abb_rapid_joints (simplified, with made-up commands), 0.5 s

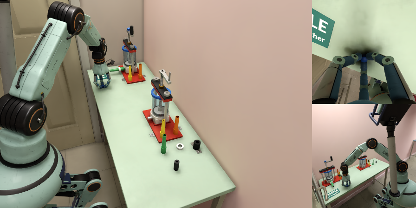R joints -56 39 89 -15 46 156, 298 463 15, 1 0 -100, -1 -100 0, 13, tips 0 -14 146, 12 7 146, -13 7 146. Torso joints 107. Base. Camera 158 -691 741, 31 73 -60, 93 -36 3
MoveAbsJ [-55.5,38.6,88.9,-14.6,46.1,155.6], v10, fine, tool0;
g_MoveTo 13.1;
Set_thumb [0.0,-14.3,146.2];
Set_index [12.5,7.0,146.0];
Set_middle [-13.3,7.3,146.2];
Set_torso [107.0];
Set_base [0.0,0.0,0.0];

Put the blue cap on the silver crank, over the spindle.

MoveAbsJ [-51.5,30.6,93.4,-13.2,48.6,150.1], v150, fine, tool0;
g_MoveTo 0.0;
Set_thumb [0.0,-7.5,142.4];
Set_index [3.2,1.9,140.7];
Set_middle [-3.1,1.9,140.6];
